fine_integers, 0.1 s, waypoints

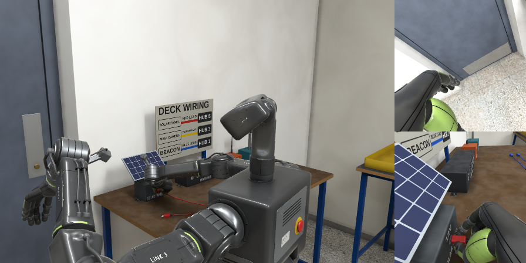R 699 -324 54, 62 -17 -77, -25 -97 1, 0, tips 11 39 123, 15 60 126, 7 45 63, -10 43 56, -22 42 51. L 359 390 283, 0 0 -100, -100 0 0, 96, tips 15 12 123, 21 -106 124, 4 -106 125, -13 -107 122, -28 -104 102. Base. Camera -370 817 692, 58 -79 -23, -81 -59 0
69888,-32443,5395,28423,-3628,10349,0,1119,3856,12259,1549,6012,12561,678,4543,6324,-1044,4256,5590,-2170,4187,5101,35870,39016,28272,-22220,22207,86,9600,1503,1198,12309,2111,-10565,12424,401,-10619,12530,-1255,-10691,12154,-2815,-10437,10222,0,0,0

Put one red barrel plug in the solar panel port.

70676,-32255,5110,28558,-3264,10421,0,1892,6816,10739,2272,2555,10735,666,4451,6396,-976,4299,5637,-2123,4186,5106,35973,39037,28232,-22241,22215,-5,9600,1501,1196,12309,2111,-10564,12424,402,-10617,12530,-1256,-10691,12154,-2815,-10436,10223,-7,3,2
